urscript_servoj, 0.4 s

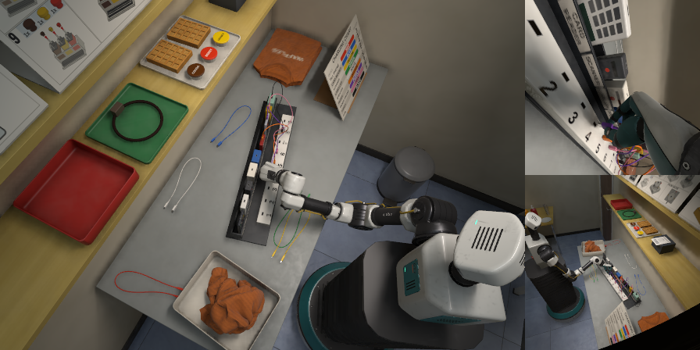R joints 19 15 94 -20 -75 -12, 514 -440 82, -8 -63 -77, 100 -6 -4, 0, tips 15 37 124, 16 55 125, 7 45 63, -10 42 56, -22 41 51. Torso joints 355. Base. Camera 495 220 1352, 4 -45 -89, -99 -12 2
servoj([0.3385, 0.2620, 1.6466, -0.3412, -1.3152, -0.2078])
rq_move(255)
set_thumb([0.015, 0.037, 0.124])
set_index([0.016, 0.055, 0.125])
set_middle([0.007, 0.045, 0.063])
set_ring([-0.010, 0.042, 0.056])
set_little([-0.022, 0.041, 0.051])
set_torso([0.355])
set_base([0.000, 0.000, 0.0000])

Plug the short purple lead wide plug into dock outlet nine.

servoj([0.3501, 0.2675, 1.6638, -0.3322, -1.3430, -0.2205])
set_thumb([0.017, 0.052, 0.119])
set_index([0.018, 0.041, 0.120])
set_ring([-0.010, 0.043, 0.056])
set_little([-0.021, 0.040, 0.051])
set_base([0.000, 0.000, 0.0002])
